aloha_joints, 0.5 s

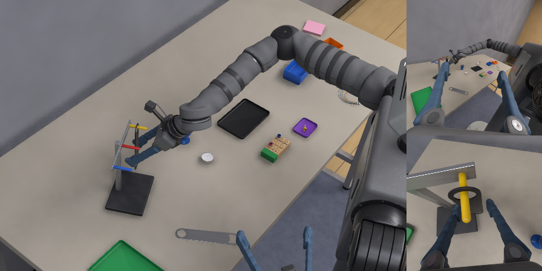R joints 90 27 -111 91 -151 61 61, 709 -95 898, 65 9 -75, 14 -99 0, 62. L joints -6 31 67 144 -79 108 -51, 245 278 1208, 43 -90 -7, -90 -43 3, 124. Camera 220 1059 2233, 17 -69 -71, -94 -32 8
[-0.103, 0.539, 1.178, 2.507, -1.375, 1.879, -0.891, 1.00, 1.565, 0.476, -1.930, 1.581, -2.627, 1.058, 1.071, 0.50]

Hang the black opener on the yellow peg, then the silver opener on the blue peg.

[-0.103, 0.539, 1.178, 2.507, -1.375, 1.880, -0.892, 1.00, 1.653, 0.518, -1.960, 1.847, -2.598, 1.210, 1.111, 0.50]
